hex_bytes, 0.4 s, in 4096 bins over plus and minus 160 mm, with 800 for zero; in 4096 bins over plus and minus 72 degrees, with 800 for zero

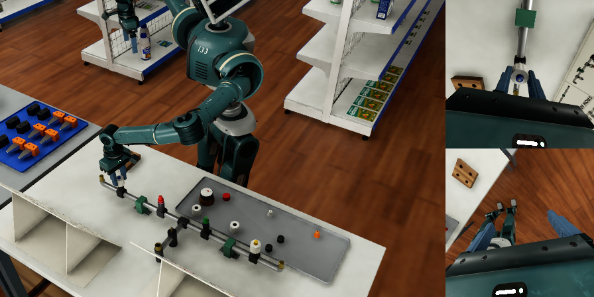R -381 901 1747, 0 100 0, -44 0 90, 110. L -371 1172 1205, 0 100 0, -60 0 -80, 32. Base. Camera 2127, 1 65 76, 100 -1 0

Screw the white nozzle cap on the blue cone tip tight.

8008008008008008000007FD7F98077F97FFD1ECE3800800800
